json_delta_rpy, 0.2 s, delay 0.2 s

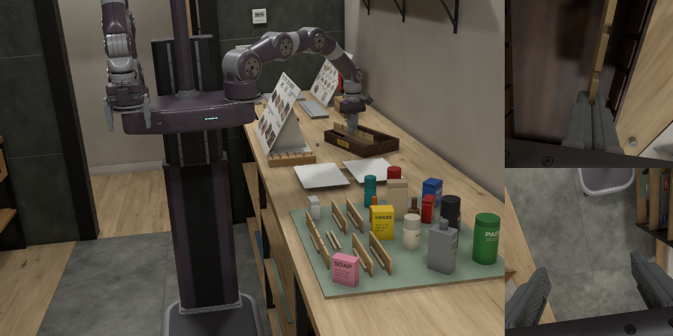R 305 -165 316, 0 0 -100, 0 100 0, 94. L -217 647 77, 1 -1 -100, 33 -94 1, 5. Base. Camera 1832 34 705, -94 9 -34, 12 99 -7

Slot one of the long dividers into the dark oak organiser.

{"left": {"position": {"x": -0.1, "y": -0.9, "z": -10.9}, "grip": 0.00}}
